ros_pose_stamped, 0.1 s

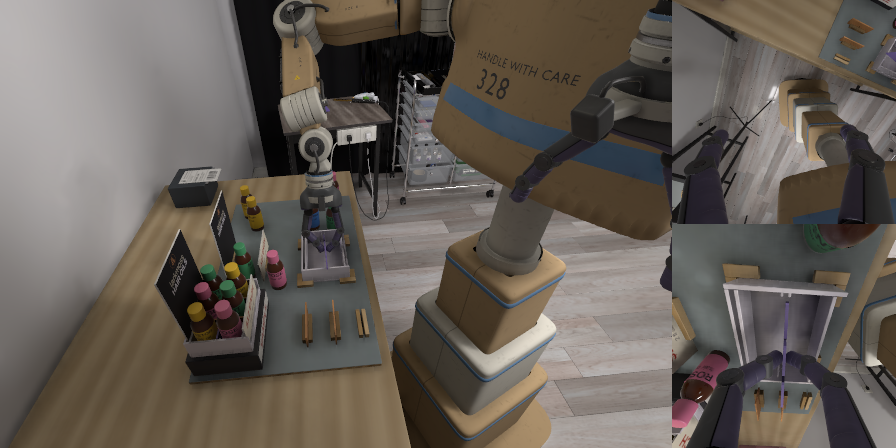R 338 -227 64, 11 25 -96, -92 38 -1, 1, tips 0 -9 146, 0 9 147. L 242 191 376, 0 0 -100, 0 -100 0, 126, tips 0 75 146, 0 -74 147. Base. Camera 564 300 591, -34 -70 -63, -88 47 -4
right_pose: {position: {x: 0.3385, y: -0.2271, z: 0.0637}, orientation: {x: -0.552, y: 0.823, z: 0.072, w: 0.115}}
right_gripper: {position: 0.0014}
right_thumb: {thumb_x: 0.0000, thumb_y: -0.0090, thumb_z: 0.1462}
right_index: {index_x: 0.0000, index_y: 0.0089, index_z: 0.1473}
left_pose: {position: {x: 0.2418, y: 0.1915, z: 0.3756}, orientation: {x: -1.000, y: 0.000, z: 0.001, w: 0.001}}
left_gripper: {position: 0.1261}
left_thumb: {thumb_x: 0.0000, thumb_y: 0.0746, thumb_z: 0.1460}
left_index: {index_x: 0.0000, index_y: -0.0740, index_z: 0.1466}
base: {forward: 0.0000, left: 0.0000, turn_left: 0.000}

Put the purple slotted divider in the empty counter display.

right_pose: {position: {x: 0.3382, y: -0.2271, z: 0.0643}, orientation: {x: -0.552, y: 0.823, z: 0.072, w: 0.115}}
right_gripper: {position: 0.0000}
right_thumb: {thumb_x: 0.0000, thumb_y: -0.0070, thumb_z: 0.1452}
right_index: {index_x: 0.0000, index_y: 0.0049, index_z: 0.1453}
left_pose: {position: {x: 0.2419, y: 0.1916, z: 0.3758}, orientation: {x: -1.000, y: 0.000, z: 0.001, w: 0.000}}
